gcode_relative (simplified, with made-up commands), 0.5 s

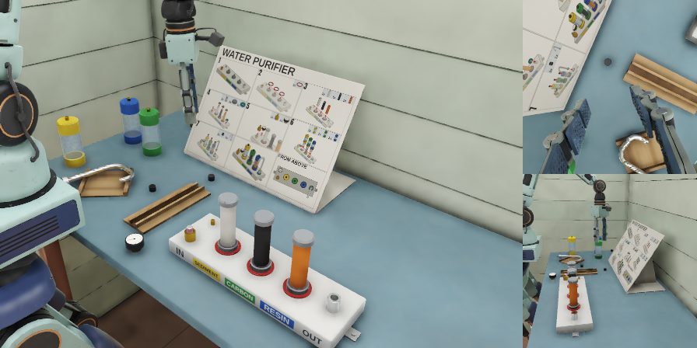R 451 -25 1031, 3 -9 -100, -75 -66 4, 57. Base. Camera -239 -770 1471, 68 52 -52, 63 -78 4

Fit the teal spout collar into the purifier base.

G91 G1 X62.7 Y99.4 Z-28.1 A-0.7 B-1.5 C-13.0 S56.6
